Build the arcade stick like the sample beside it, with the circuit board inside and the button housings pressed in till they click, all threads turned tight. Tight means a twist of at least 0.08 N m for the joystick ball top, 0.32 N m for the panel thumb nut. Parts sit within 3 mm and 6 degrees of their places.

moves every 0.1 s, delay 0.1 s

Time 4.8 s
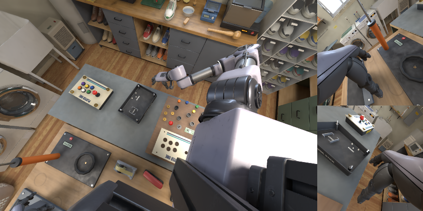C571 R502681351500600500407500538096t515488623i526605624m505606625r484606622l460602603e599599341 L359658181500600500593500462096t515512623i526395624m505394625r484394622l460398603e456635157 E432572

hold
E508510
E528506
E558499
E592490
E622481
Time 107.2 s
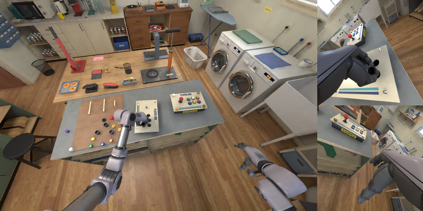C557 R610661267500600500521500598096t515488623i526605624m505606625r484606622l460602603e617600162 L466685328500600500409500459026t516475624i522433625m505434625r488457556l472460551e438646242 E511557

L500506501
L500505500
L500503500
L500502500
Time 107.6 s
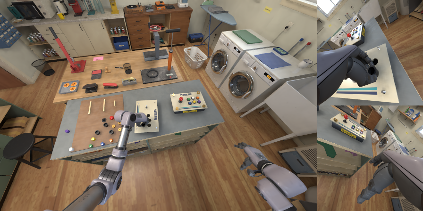C557 R610661267500600500521500598096t515488623i526605624m505606625r484606622l460602603e617600162 L466688328500600500409500459026t516475624i522433625m505434625r488457556l472459550e438646242 E511557

L500503500
L500503500
L500504500
L500505500
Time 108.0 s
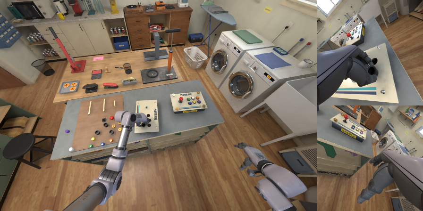C557 R610661267500600500521500598096t515488623i526605624m505606625r484606622l460602603e617601162 L466689328500600500409500459026t516475624i522433625m505434625r488457556l472459550e438646242 E511557

L500505499
L500505499
L500504500
L500503500
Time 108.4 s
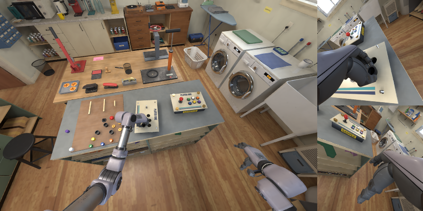C557 R610661267500600500521500598096t515488623i526605624m505606625r484606622l460602603e617601162 L466691328500600500409500459026t516475624i522433625m505434625r488457556l472459550e438647241 E511557

hold
hold
Lt501487497i500507498m500506498
Lt500498500i500501500m500501500
Lt500501500i500499500m500499500
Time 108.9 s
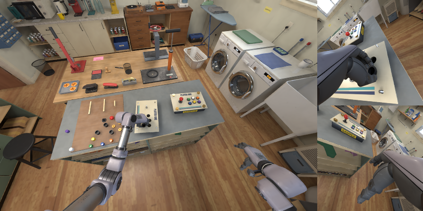C557 R610661267500600500521500598096t515488623i526605624m505606625r484606622l460602603e617601162 L466691328500600500409500459027t516475624i522433625m505434625r488457556l472459550e438647241 E511557

hold
Lt500501500i500499500m500499500
Li500499500
L500500500500499500500t500504500i500495500m500496500
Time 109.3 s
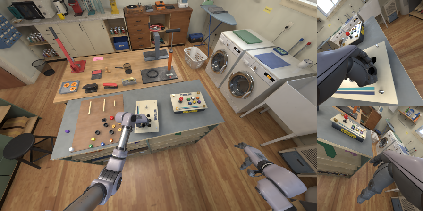C557 R610661267500600500521500598096t515488623i526605624m505606625r484606622l460602603e617601162 L466691328500600500409500459030t516477624i522432625m505432625r488457556l472459550e438647241 E511557

Lt500505500i501495500m500495500
Li500495500
Li500498500m500499500
L500499500i500499500m500498500r500501501l500501501
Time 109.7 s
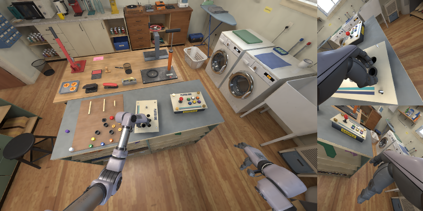C557 R610661267500600500521500598096t515488623i526605624m505606625r484606622l460602603e617600162 L466691328500600500409500458040t516481624i523426625m505427625r488457556l472459550e438647241 E511557

L497490499i500499500m500497500r500501505l501502505
L491482499500501500500m500498500r500503507l501503506
L475483498500502500500t500499500r500502507l501502506
L460490496500503500500r500501505l500501504
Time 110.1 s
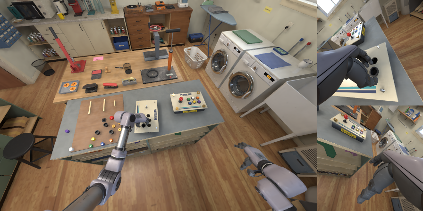C557 R610661267500600500521500598096t515488623i526605624m505606625r484606622l460602603e617600162 L465688328500600500409500459042t516482624i523425625m505425625r488459560l473462554e436647241 E511557

L451497493500503500500r500500503l500500503
L447501493500504500500t499500500r500500502
L446502493500504500500
L446502494500504500500
